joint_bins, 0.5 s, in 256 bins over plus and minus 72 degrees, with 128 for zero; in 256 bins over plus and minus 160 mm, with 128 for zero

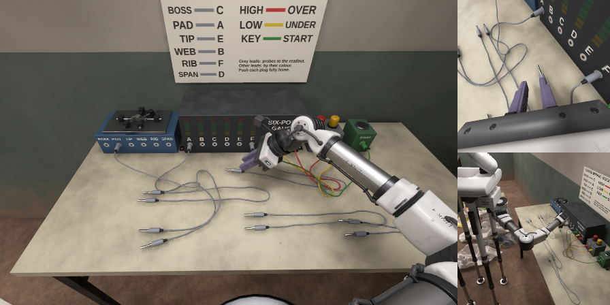R joints 56 85 -88 110 -66 62 -46, 707 136 875, -2 66 -75, 100 4 1, 23. Torso joints 571. Base. Head 20 44. Camera 248 27 1367, 68 24 -69, 34 -94 0

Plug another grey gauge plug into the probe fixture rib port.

120 125 128 111 132 138 111 52 128 128 128 128 128 128
